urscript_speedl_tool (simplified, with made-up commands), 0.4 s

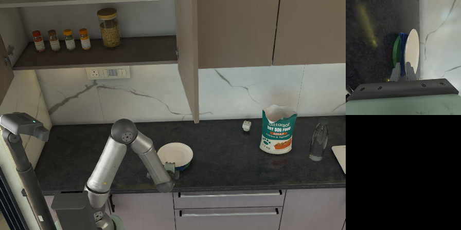R -78 1410 1383, 13 44 89, 6 -90 43, 16. Camera 1452, -3 61 79, 100 5 0

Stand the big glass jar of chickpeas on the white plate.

speedl(in_tool([0.001, 0.003, -0.045, 0.00, 0.00, 0.00]), a=5)
rq_move(219)
